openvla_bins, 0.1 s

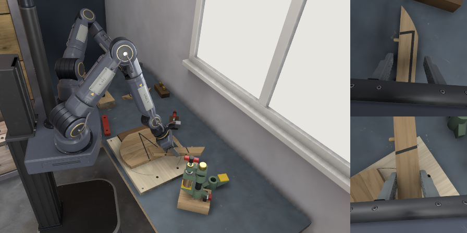R 7 161 1310, 49 65 58, 10 62 -78, 40. L -235 -173 1760, 25 58 77, 60 54 -60, 56. Base. Camera 1020, 9 -78 -61

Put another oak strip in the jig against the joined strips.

119 130 125 130 116 119 1 128 128 128 128 128 128 129 128 128 128
